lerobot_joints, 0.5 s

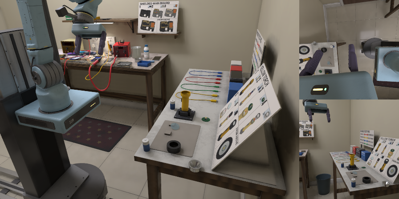R joints 11 -4 3 117 -60 74 -110, 393 -153 386, 7 -58 -81, -99 -14 1, 72. Torso joints 512. Base. Camera 861 -721 533, -33 84 -44, 94 35 -4
{"j1.pos": 11.0, "j2.pos": -4.2, "j3.pos": 3.3, "j4.pos": 116.8, "j5.pos": -59.5, "j6.pos": 74.5, "j7.pos": -109.9, "grip.pos": 100, "t1.pos": 512.4, "forward.pos": 0.0, "left.pos": 0.0, "turn_left.pos": 0.0}

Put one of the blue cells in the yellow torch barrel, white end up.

{"j1.pos": 11.0, "j2.pos": -4.2, "j3.pos": 3.3, "j4.pos": 116.8, "j5.pos": -59.5, "j6.pos": 74.6, "j7.pos": -109.9, "grip.pos": 100, "t1.pos": 512.4, "forward.pos": 12.2, "left.pos": 0.0, "turn_left.pos": 0.0}
